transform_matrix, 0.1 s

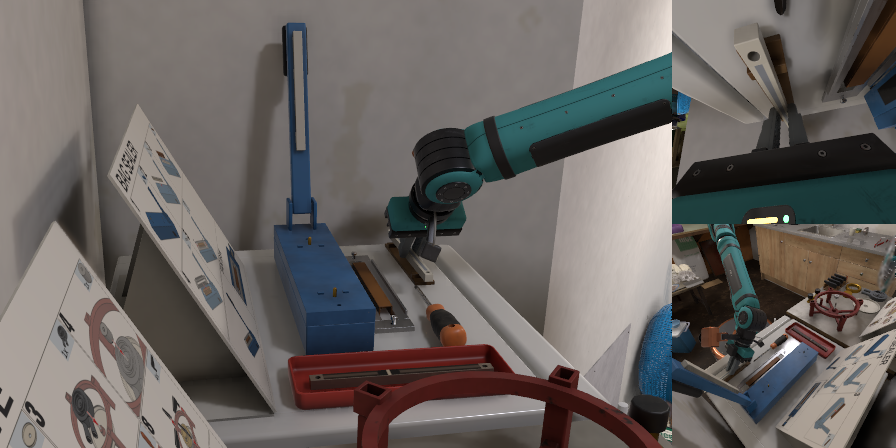R 473 -434 31, -10 -64 -77, 99 -15 0, 12. Camera 975 570 429, -33 -89 -31, -94 34 2
matrix: 0.114 0.989 -0.096 0.473 0.757 -0.149 -0.636 -0.434 -0.643 0.000 -0.766 0.031; gripper: 0.012

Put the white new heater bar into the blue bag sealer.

matrix: 0.115 0.989 -0.096 0.474 0.756 -0.149 -0.637 -0.434 -0.644 0.001 -0.765 0.046; gripper: 0.009
